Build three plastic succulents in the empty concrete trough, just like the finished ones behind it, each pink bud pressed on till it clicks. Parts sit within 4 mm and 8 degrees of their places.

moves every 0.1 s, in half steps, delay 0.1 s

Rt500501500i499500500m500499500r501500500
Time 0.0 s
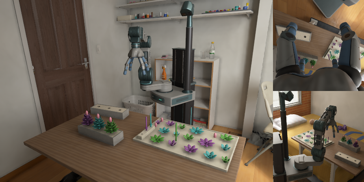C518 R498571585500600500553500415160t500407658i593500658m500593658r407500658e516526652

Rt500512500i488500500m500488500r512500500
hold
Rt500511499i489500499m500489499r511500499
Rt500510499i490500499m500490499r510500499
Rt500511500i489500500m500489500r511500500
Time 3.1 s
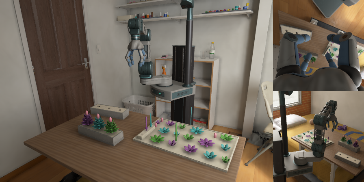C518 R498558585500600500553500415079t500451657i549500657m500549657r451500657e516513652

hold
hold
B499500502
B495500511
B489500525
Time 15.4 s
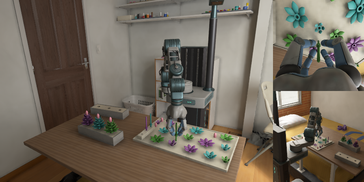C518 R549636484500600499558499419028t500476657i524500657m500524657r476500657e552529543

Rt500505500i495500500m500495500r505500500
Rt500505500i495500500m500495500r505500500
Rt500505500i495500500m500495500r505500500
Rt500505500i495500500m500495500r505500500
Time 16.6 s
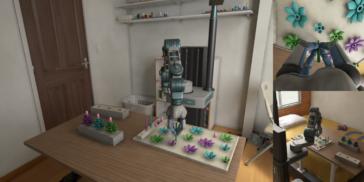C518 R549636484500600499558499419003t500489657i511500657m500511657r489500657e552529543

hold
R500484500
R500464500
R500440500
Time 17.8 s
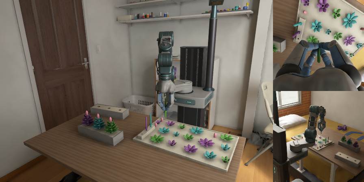C518 R535605500500600499554499416002t500489657i511500657m500511657r489500657e547518566

R426494581502506499500
R426500581500508500500
R426502581500508500500
R426502581502508499500
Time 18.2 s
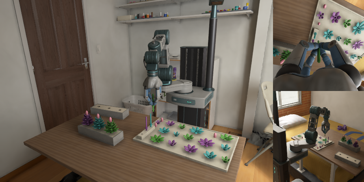C518 R519604517500600499549499413002t500489657i511500657m500511657r489500657e542516580

R426504581502508499500
R426504581501508502500
R426504581501508502500
R426502581500506500500
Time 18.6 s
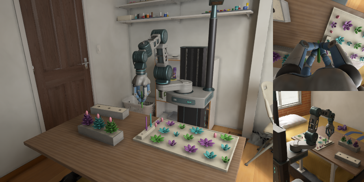C518 R503605535500600499544499410002t500489657i511500657m500511657r489500657e539515591

R426504581500506500500
R426506581500508500500
R426510581500508500500
R426514581501508502500
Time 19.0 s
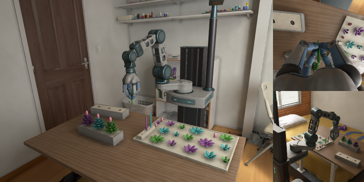C518 R487606552501600499539499408002t500489657i511500657m500511657r489500657e535515599

R428518580501508502500
R431528576500508500500
R435540571500506500500
R447550557501506502500
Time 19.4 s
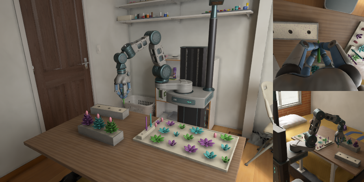C518 R471612569501600499534499406002t500489657i511500657m500511657r489500657e528517604

R464552539501504502500
R481546520
R492534509
R499518503
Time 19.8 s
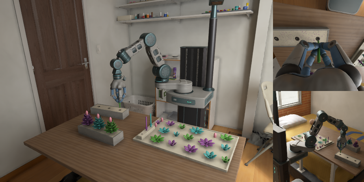C518 R464622577501600499532499405002t500489657i511500657m500511657r489500657e520520604

hold
hold
hold
hold
hold
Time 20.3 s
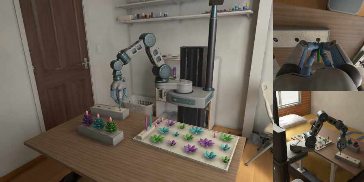C518 R464623577500600499532499405002t500489657i511500657m500511657r489500657e519520604

hold
R498504501
R499506503
R499508503500502500500
R500510500
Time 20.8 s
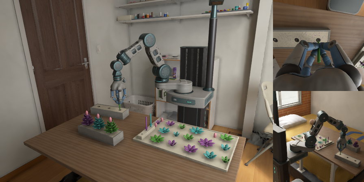C518 R464624577500600499532499405002t500489657i511500657m500511657r489500657e518520604

R500512500
R500512500
R500510500
R500508500
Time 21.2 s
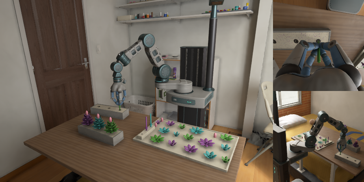C518 R464627577501600499532499405002t500489657i511500657m500511657r489500657e517521604

R502506499
Rm500485491
R500500500
hold
hold
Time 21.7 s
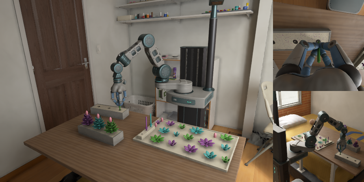C518 R464628577500600499532499405002t500489657i511500657m500511657r489500657e517521603

R500508500
R500516500
R500522500
R500524500
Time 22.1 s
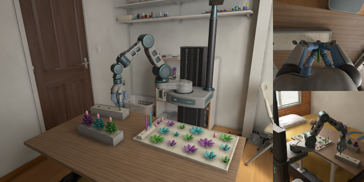C518 R464630577500600499532499405002t500489657i511500657m500511657r489500657e516522603

R500520500
R500514500t500506497i489500495m500489494r510500495
Rt500502499i496500498m500496498r504500498
Rt500499500i501500500m500501500r499500500
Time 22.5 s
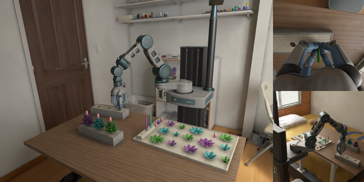C518 R464634577501600500532499405003t500489657i511500657m500511657r489500657e514523602

R500500500t500497500i503500500m500503500r497500500
Rt500495500i505500500m500505500r495500500
Rt500490500i510500500m500510500r490500500
Rt500492500i508500500m500508500r492500500
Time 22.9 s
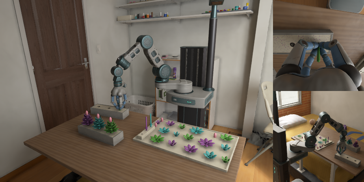C518 R464634577500600499532499405011t500485657i515500657m500515657r485500657e514523602

Rt500495500m500505500
hold
hold
hold
R500486500e506498510
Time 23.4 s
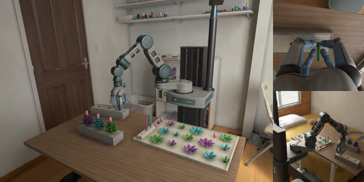C518 R464634577500600499532499405024t500478657i522500657m500521657r478500657e514523602

R500468500
R501446502
R501430497
R503420494
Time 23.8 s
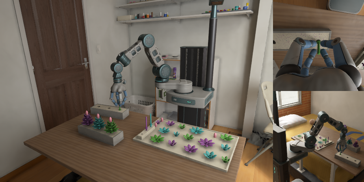C518 R464626577500600499532499405024t500478657i522500657m500521657r478500657e517522604

R508420486t500497500i503500500m500503500r497500500
R523432464
R539450439502498499500m500503500
R550468421
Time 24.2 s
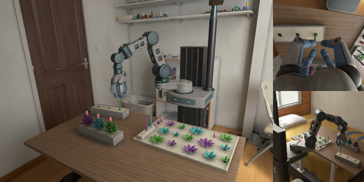C518 R467610572500600499532499405028t500476657i524500657m500523657r476500657e524518606

R555482414500498500500
R556492413
R556496413
R556498413
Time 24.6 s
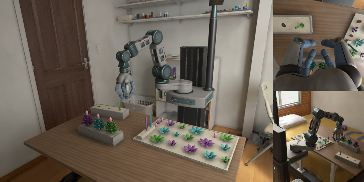C518 R479606553500600500533500405030t500475657i525500657m500524657r475500657e530516599

R556498413500498500500
R556498413
R556500413
R556504413499498498500
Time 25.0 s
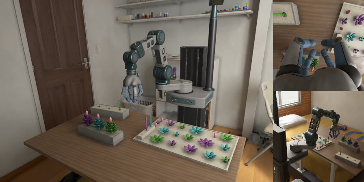C518 R492606535500600500533500406030t500475657i525500657m500524657r475500657e533516589

R556508413
R555516414500498500500
R551524420
R541534435
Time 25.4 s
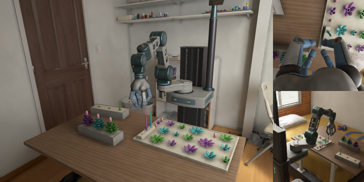C518 R504609516500600500535500406030t500475657i525500657m500524657r475500657e536518577

R530542455e496518461
R516538475
R506530490
R502516496
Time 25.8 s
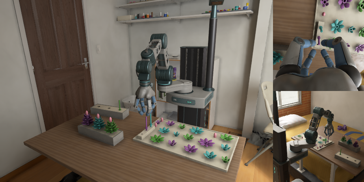C518 R509616507500600500535500406030t500475657i525500657m500525657r475500657e536521568

hold
hold
hold
hold
hold
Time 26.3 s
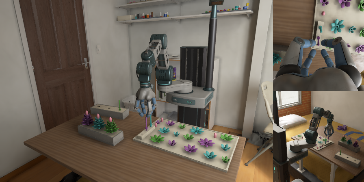C518 R510618507500600500535500406030t500475657i525500657m500525657r475500657e536522567

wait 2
R501514502500498500500
R499530503
R499546503
R500554500
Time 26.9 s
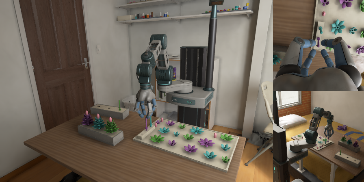C518 R510621507500600500536500407030t500475657i525500657m500525657r475500657e535522566

R500556500
R500552500
R501540502
R501526502
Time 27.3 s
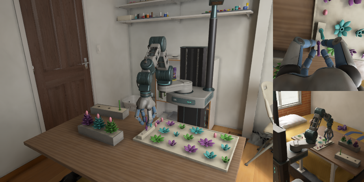C518 R510633507500600500536500407030t500475657i525500657m500525657r475500657e533526561

R500512500
hold
hold
Rt500504500i495500500m500495500r504500500
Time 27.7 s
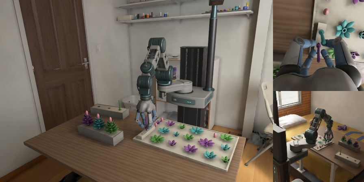C518 R510636507500600500536500407030t500475657i525500657m500525657r475500657e532527560

hold
Rt500504500i495500500r504500500
Rt500504500i495500500m500495500r505500500
Rt500504500i495500500m500495500
Rt500504500i495500500m500495500r505500500
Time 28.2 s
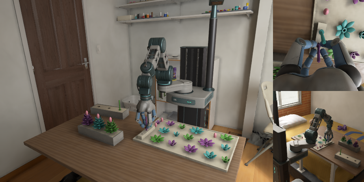C518 R510636507500600500536500407020t500480657i519500657m500519657r480500657e532527560

Rt500504500i495500500m500495500r505500500
Rt500504500i495500500m500495500r505500500
Rt500504500i495500500m500495500r505500500
Rt500504500i495500500m500495500r505500500
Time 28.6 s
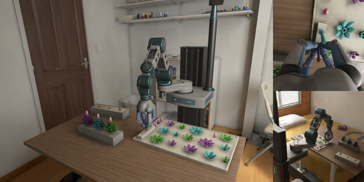C518 R510636507500600500536500407009t500485657i514500658m500514658r485500657e532527560

Rt500504500i495500500m500495500r505500500
Rt500501499i496500498m500496498r503500498
Rt500505497i491500495m500491495r509500495
Rt500508495i485500491m500486491r514500491
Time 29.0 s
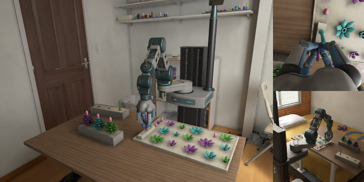C518 R510636507500600500536500407005t500487658i511500658m500511658r487500658e532527560

Rt500510495i484500491m500485491r515500491
Rt500509495i485500491
hold
hold
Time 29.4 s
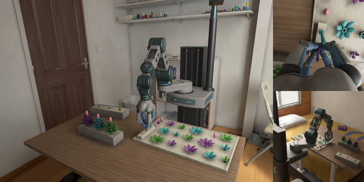C518 R510636507500600500536500407002t500488657i510500658m500510657r489500657e532527560

R500484500
R500466500
R498444504
R490432510
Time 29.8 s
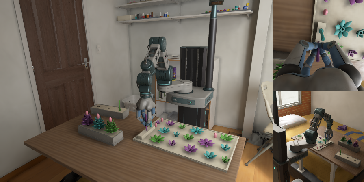C518 R510631507500600500536500407002t500488657i510500657m500510657r489500657e533526561

R469436531
R447450553
R434468570
R426482576
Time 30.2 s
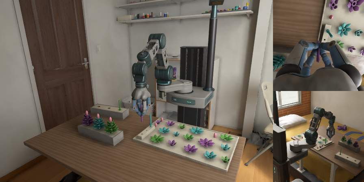C518 R501619516500600500536500407002t500488657i510500657m500510657r489500657e533521571

R424492580500502500500
R424496580
R424498580
R423498578503502501500
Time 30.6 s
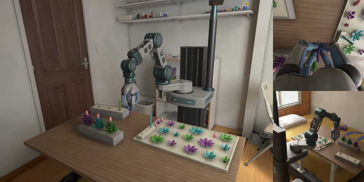C518 R485617533500600499535499406002t500488657i510500657m500510657r489500657e528520581

R423498578
R424496580
R424496580
R424498580
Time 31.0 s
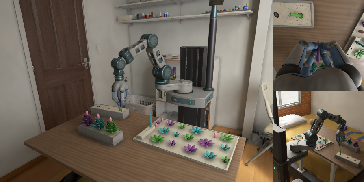C518 R468616550500600500534500406002t500488657i510500657m500510657r489500657e521521589

R423498578
R423496578499502503500e462518538
R424496580
R424498580
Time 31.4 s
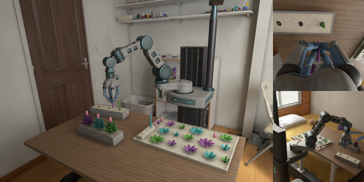C518 R451616567500600500533500406002t500488657i510500657m500510657r489500657e513524596

R424498577
R424498577500502500500
R424502580
R426510576
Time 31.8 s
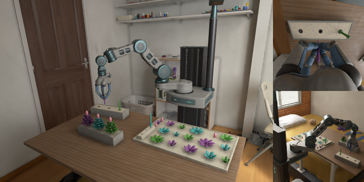C518 R435615584500600500533500405002t500488657i510500657m500510657r489500657e503530603

R436522566
R451530551
R469532531
R485530513
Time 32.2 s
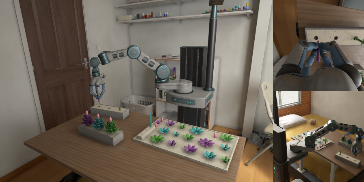C518 R422620598500600500532500405002t500488657i510500657m500510657r489500657e493540608

R497518502
hold
hold
hold
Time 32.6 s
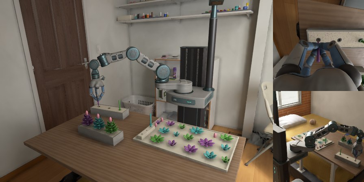C518 R421623598500600500532500405002t500488657i510500657m500510657r489500657e491543608

R500500500
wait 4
R500502500500502500500
R503506501
R503510501
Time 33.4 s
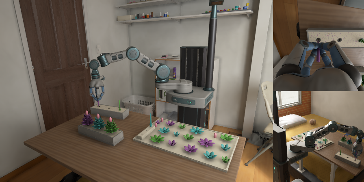C518 R421624598499600500532500405002t500488657i510500657m500510657r489500657e491543608

R500510500
R500512500
R500512500t500507496i485499491r514499492
R500516500
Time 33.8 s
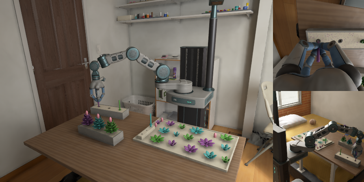C518 R421626599500600500532500405002t500488657i510500657m500510657r489500657e491543608

R500520500
R500526500
R500528500
R500524500
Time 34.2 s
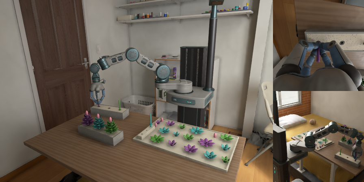C518 R421631599500600500532500405003t500488656i510500657m500510657r489500657e490544608

R500516500t500506497i488499493m500489494r511499494
R500508500t500502499i496500498m500496498r504500498
Rt500499500i501500500m500501500r499500500
R500500500t500497500i503500500m500503500r497500500
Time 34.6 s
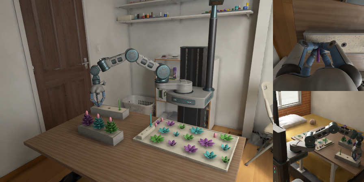C518 R421634599500600500532500405004t500488657i511500658m500511658r488500657e489546608

Rt500495500i505500500m500505500r495500500
Rt500490500i511500499m500511499r491500499
Rt500493501i509500500m500509500r492500500
Rt500496501i506500500r495500500
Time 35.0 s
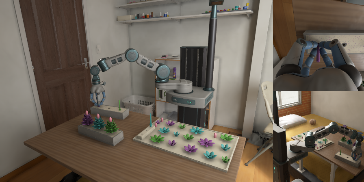C518 R421634599500600500532500405018t500480657i518500657m500518657r482500657e489546608

hold
hold
R500484500
R500466500
R502444499
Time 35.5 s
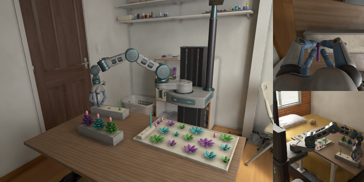C518 R421633599499600500532500405024t500478658i522500658m500522658r479500657e489545608

R502426499
R506418494
R515420487t500497500i503500500m500503500r497500500
R539436467500500500500
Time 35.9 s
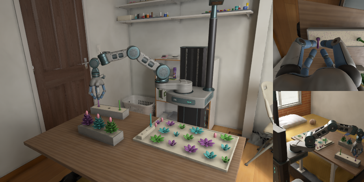C518 R422619598499600500532500405024t500478658i522500658m500522658r479500657e493540608

R563454448e552448491
R576472436
R580488434499498498500
R581498429
